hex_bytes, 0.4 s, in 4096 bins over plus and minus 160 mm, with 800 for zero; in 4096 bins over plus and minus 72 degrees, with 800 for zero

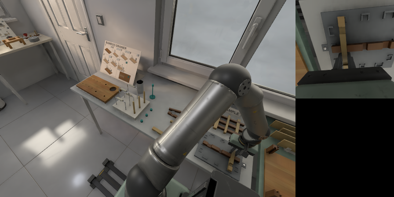R 467 703 295, 0 100 0, -84 0 55, 15. Base. Camera 729, 0 70 71, 100 0 0

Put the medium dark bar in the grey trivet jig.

800800800800800800C11800800800
